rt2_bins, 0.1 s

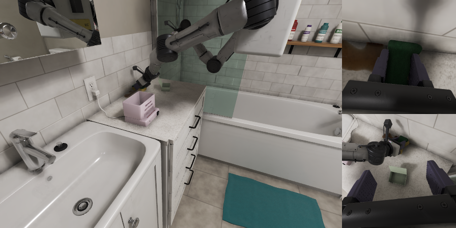R 560 -170 1130, 52 56 -65, 68 -73 -8, 94. L 701 0 869, 74 1 -68, 2 -100 1, 38. Base. Camera 13 902 1306, 36 -78 -52, -90 -43 1

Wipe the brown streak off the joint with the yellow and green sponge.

0 128 128 128 128 128 128 0 128 137 128 128 128 128 160 128 128 128
